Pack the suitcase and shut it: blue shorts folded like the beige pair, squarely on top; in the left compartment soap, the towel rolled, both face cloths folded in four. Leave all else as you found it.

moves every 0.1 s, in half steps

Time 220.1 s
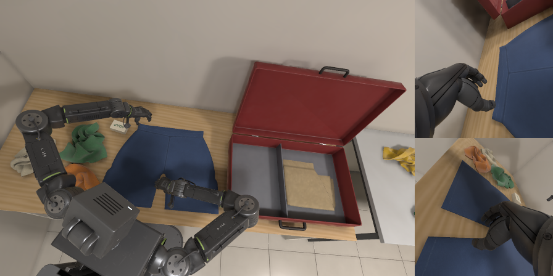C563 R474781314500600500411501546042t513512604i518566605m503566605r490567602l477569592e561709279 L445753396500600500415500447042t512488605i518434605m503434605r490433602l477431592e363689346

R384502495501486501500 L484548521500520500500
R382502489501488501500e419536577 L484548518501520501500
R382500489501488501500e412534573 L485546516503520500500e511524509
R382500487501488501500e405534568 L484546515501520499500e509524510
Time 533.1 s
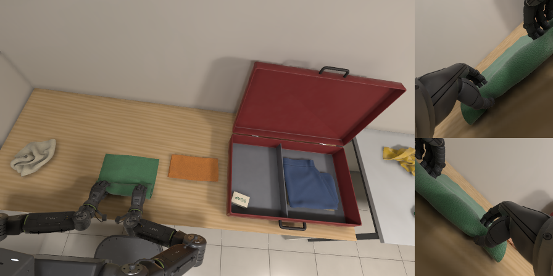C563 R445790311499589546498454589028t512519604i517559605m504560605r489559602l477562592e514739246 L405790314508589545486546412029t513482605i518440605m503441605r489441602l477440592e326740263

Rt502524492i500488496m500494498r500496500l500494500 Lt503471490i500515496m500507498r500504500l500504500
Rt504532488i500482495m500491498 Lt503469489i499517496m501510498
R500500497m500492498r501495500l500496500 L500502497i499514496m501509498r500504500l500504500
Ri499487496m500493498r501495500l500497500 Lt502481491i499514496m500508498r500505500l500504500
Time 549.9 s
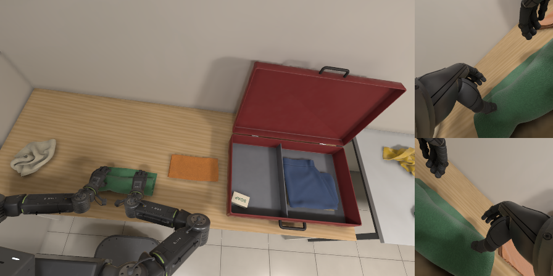C563 R445778324499594534498466594052t512507604i518571605m504572605r490572602l477574592e516726263 L406778326506594534485534407052t512493605i517428605m503428605r490428602l477426591e326729277

R498504469504500499500 L498506474504500499500
R498506456507500499500 L499508463506500500500
R498506453507500499500 L497508459507500499500
R498508453507500499500 L499506457507500499500
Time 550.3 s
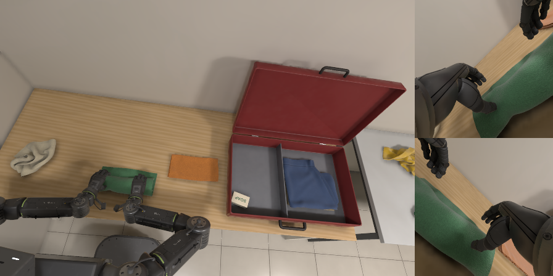C563 R445779318499593537498463593050t512508605i518570605m504571605r490571602l477573592e517728260 L405779322506593537485537408051t512492605i517429605m503429605r490429602l477427591e325731275

R498510456506500500500e501522466 L497510462e496524466
R498522469 L498522474504500499500e499530460
R499536484503500500500 L499536487e505534458
R500546497 L500546497
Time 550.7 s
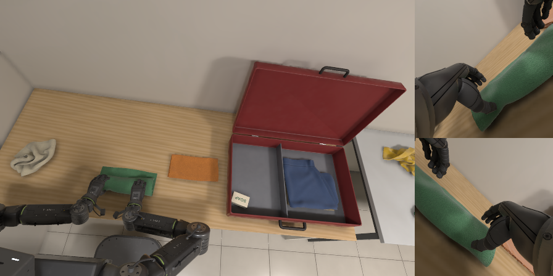C563 R445782313499592539498461592050t512508605i518570605m504571605r490571602l477573592e517731256 L405782317507592539485539409050t512492605i517429605m503429605r490429602l477427591e325735269

R500548500 L501548501
R500538500 L500538503
R500524500 L500524500
R500512500 L499514499
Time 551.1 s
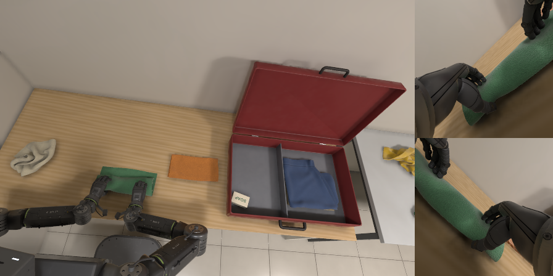C563 R445789314499592540498460592050t512508605i518570605m504571605r490571602l477573592e515734255 L405789318507592539485540409050t512492605i517429605m503429605r490429602l477427591e326738267

R500508500t501501500i500497500m500497500r500497500l500497500 L499508499t500497500i500503500m500503500r500503500l500504500
R500506500t501507500i500491500m500491500r500492500l500491500 L500506500t500492500i500508500m500508500r500508500l500510500
Rt500510500i500488500m500488500r500488500l500488500 Lt500488500i500512500m500512500r500512500l500513500
R501504501t500511500i500488500m500488500r500488500l500489500 L500502503t500489500i500512500m500512500r500512500l500511500
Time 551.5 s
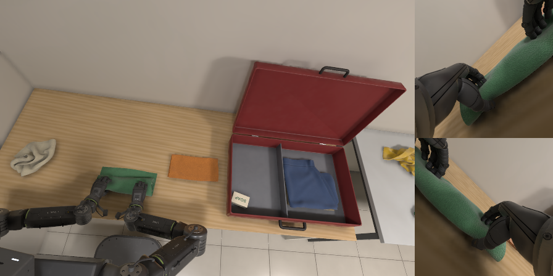C563 R445790314499592540498460592039t513513605i518565605m504564605r490565602l477565592e515734255 L405790318507592539485540410038t512486605i517435605m503435605r490435602l477436591e327738266

R501504501t500510500i500495500m500495500r500495500l500495500 Lt500499500i500502500m500502500r500505500l500503500
R500504503t500504500i500495500m500495500r500495500l500497500 L497502503t501487497i500507498m500504499r500505500l500503500
R500502503t500502499i500499500m500499500l500498500 L497502503t502475492i500514496m501507497r500505500l500503500
R501502504t501512497i500493499m500495499r500493500l500494500 L498504504t503467487i500519495m501511497l500504500
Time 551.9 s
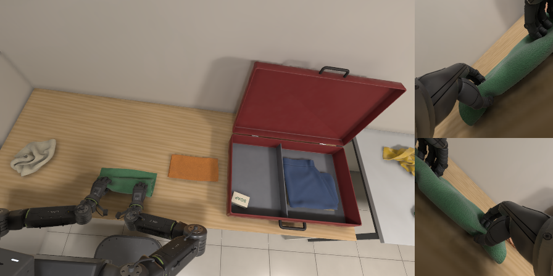C563 R445790314499592540498460592025t513520605i518558605m504557605r490557602l477559592e514734255 L405790319507592539485540410021t513475603i518442605m503441605r490442603l477442592e327738267

R501504504t502524492i499487497m500492498r500494500l500494500 Lt503474489
Rt503529488i499484495m500491497 L500504503i499516495m500509498r500504499l500503500
R503504503t502521491i499488496r500496500l500497500 Li499517495m500510497r500505499
R503504503t501509497i500492498m500496499r500496500l500497500 L498504504t502481492i499516495r500506499l500503500
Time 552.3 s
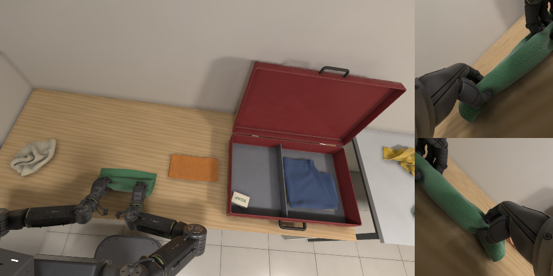C563 R445790315499592540497460592005t514534601i517552604m504553604r490552602l477553592e514734255 L405791319507592540485540410013t514469601i518443605m504442605r489444603l477445592e327738267

Rt500503500i500494499m500497500 Lt502484494i499515496m500509498
R503504503t500500501i500496499r500496500l500498500 Lt501487495i499513496m500508498l500502500
Rt500499501i500496499l500498500 Lt501490497i499511497m500507498l500502500
Rt499498501i500497500m500498500r500496499l500498500 Lt500493498i500509498m500506498
Rt499501500i500496500 Lt500491498i500510498
Rt500512496i499491498m500496499 L497504503t502481493i500515496m500509498r501505498
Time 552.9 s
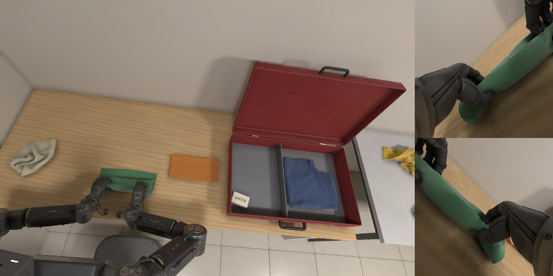C563 R445790315499592540497460592008t514530603i518551605m504551605r490548602l477548592e514734255 L405791320507592539485540410015t514472603i518444605m503444605r489446603l476448592e327738267

R501504501t502523489i499486494m500492497l500499500 Lt502475489i499518494m501510497r501506498
Rt503526487i499484493m500491497r500498500l500498500 Lt502475488m501510496
Rt503525487i499484493r500497500 Lt502475488i499518493m501511496r500505498l500501500
L497504503
R503504503i499483493m500491496l500499500 Li499519493l500502500
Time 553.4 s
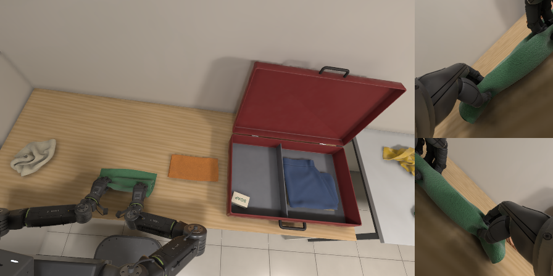C563 R445790315499592540497460592004t513533602i516550605m503549605r489546603l477547592e514734255 L405790320507592539485540410012t514469602i518444605m504444606r490446602l476449592e327738267

Rt503525487r500497499l500499500
R503504500 L499504501
R503500494497500500500m501491496 L498500491496500501500
R502496487492500500500l500499500 L497496481493500501500
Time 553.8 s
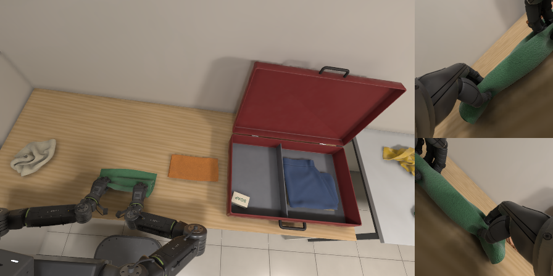C563 R445790315499592539497461592003t513534602i514550605m503549605r489545602l477546592e514734255 L405790319507592539485539409012t514469602i516445605m504445605r489447602l476450592e327738267

R502494482489502500500m501490496 L497494473490500501500
R499492479489502500500 L497492470489498502500m500511496r500504499
R501494483i502483493 L497492476t502475488
R500496489t504525487 L496496484
